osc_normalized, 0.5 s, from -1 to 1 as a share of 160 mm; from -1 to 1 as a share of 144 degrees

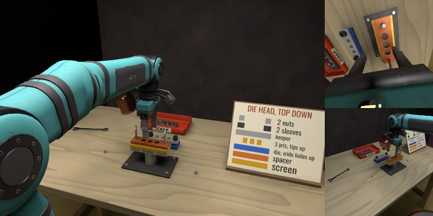R 496 -197 131, 1 -1 -100, -90 43 -2, 72. Base. Camera -254 -149 519, 92 -11 -38, -12 -99 0

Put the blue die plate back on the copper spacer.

[0.507, -0.293, -0.210, 0.001, 0.001, 0.004, -0.31, 0.000, 0.000, 0.000]
